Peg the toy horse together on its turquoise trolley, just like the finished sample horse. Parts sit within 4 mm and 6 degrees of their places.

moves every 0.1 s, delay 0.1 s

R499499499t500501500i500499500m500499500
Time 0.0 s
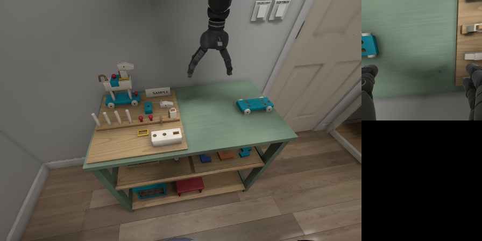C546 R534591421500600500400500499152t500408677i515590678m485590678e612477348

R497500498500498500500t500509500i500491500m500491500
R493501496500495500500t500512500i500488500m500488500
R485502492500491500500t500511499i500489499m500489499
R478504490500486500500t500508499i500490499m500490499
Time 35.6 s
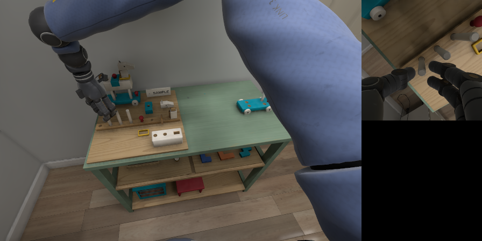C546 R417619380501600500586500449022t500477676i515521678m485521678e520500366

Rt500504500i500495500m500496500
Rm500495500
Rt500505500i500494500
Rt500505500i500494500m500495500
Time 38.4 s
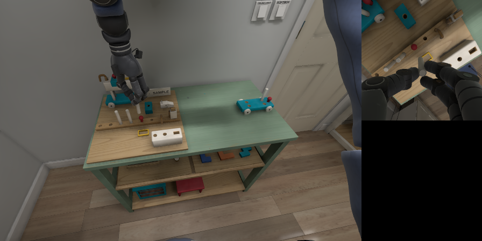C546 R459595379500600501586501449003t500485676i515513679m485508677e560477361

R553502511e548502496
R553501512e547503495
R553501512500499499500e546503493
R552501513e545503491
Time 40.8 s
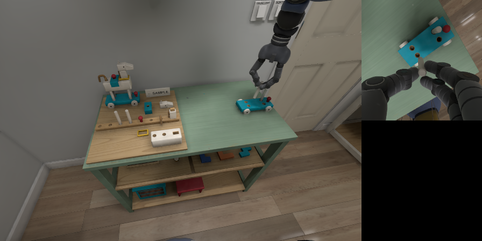C546 R594602412500600500586501449003t500485676i515513679m485508677e654491324

R536500508
R523499506
R514499503
R506499501
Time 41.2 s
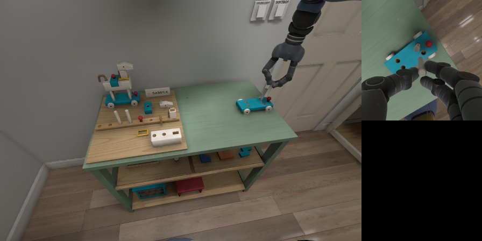C546 R610602416500600500586500449003t500485676i515513679m485508677e658493321

hold
R499498499
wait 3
R498498499
R497497499
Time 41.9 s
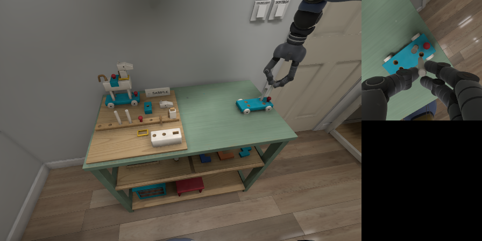C546 R612602416500600501586500449003t500485676i515513679m485508677e659494320

hold
hold
hold
R499503499
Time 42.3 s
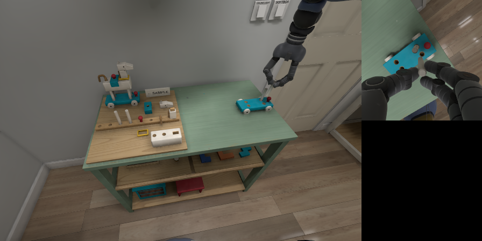C546 R611602416500600501586500449003t500485676i515513679m485508677e659493320

R499508499500500499500
R499516499500500497500
R499521499500500496500
R498522499500500497500e496507510
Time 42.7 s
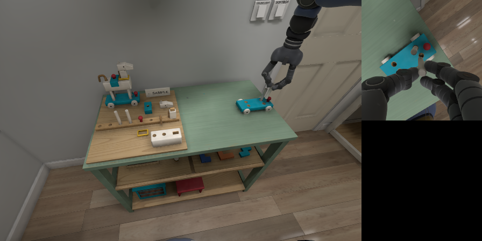C546 R611606416502600501586498449003t500485676i515513679m485508677e658495322

R499519499501500498500
R499512499
R499509499
R499507499t500503499i500493498
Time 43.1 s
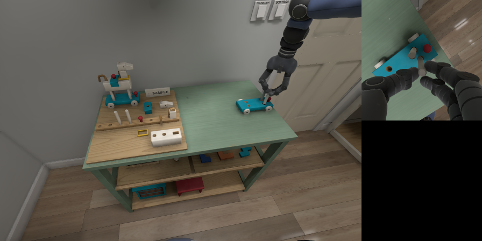C546 R611615416505600501586496449003t500485676i515513679m485508677e657497325

R499508499
R499508499
R499507499
R499504499
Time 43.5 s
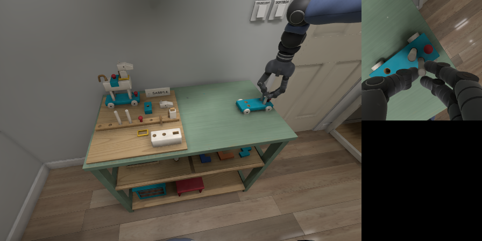C546 R611619416505600501586496449003t500485677i515513679m485508677e658499326

hold
hold
hold
Rt500502500i500497499
Rt500501500i500499500
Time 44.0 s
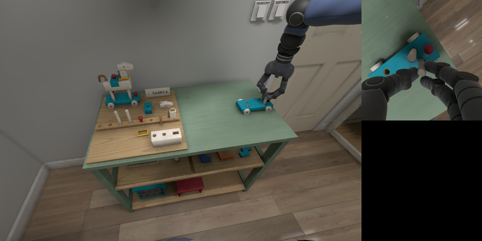C546 R611620416505600501586496449003t500485677i515513679m485508677e658500326

Rt500498500i500502500m500502500
Rt500497500i500503500m500503500
Rt500496500i500504500m500505500
Rt500496500i500504500
